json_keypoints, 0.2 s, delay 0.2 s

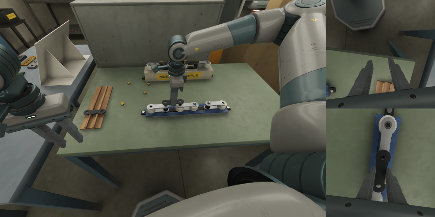R 522 -234 83, 0 0 -100, 96 -29 -1, 24. L 406 177 167, 0 0 -100, 0 100 0, 38. Camera 128 -29 533, 61 -24 -75, -36 -93 0
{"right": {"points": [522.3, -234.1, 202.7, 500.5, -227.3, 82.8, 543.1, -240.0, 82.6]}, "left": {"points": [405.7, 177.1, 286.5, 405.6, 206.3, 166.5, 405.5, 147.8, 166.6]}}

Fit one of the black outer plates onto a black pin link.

{"right": {"points": [522.2, -234.5, 199.5, 505.8, -229.7, 79.6, 537.8, -239.3, 79.4]}, "left": {"points": [405.9, 177.3, 286.4, 405.9, 206.6, 166.4, 405.8, 148.1, 166.4]}}
